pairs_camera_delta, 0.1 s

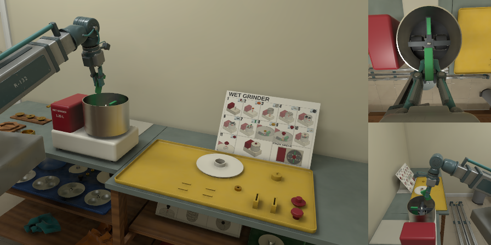R -347 -163 1240, 4 81 58, 94 17 -29, 10. Base. Camera 654, 5 -93 -37

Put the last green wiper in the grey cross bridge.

position x=+9 y=-6 z=-7 grip=-10
